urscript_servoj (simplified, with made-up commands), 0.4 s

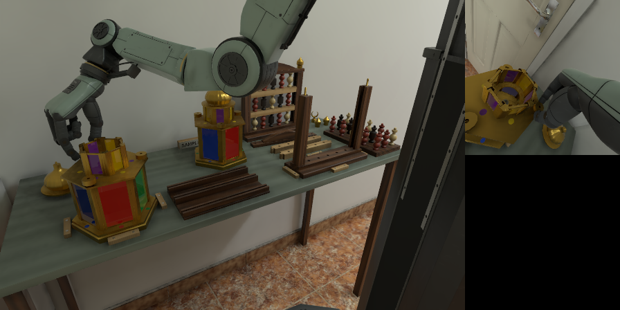R joints 20 22 80 37 -92 -72, 633 -62 154, 1 1 -100, 54 84 2, 10, tips 19 35 149, 21 75 151, 8 54 84, -13 50 75. Torso joints 753. Base. Camera 200 469 423, 14 -89 -43, -99 -15 -1
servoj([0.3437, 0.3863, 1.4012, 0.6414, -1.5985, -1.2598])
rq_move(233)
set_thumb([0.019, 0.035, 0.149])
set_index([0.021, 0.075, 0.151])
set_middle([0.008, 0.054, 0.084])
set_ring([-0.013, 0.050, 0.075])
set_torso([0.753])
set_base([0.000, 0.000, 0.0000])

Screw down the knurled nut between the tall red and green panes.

servoj([0.3431, 0.3853, 1.4031, 0.6403, -1.6000, -1.2577])
rq_move(225)
set_thumb([0.009, 0.034, 0.149])
set_index([0.032, 0.076, 0.151])
set_base([0.000, 0.000, 0.0004])
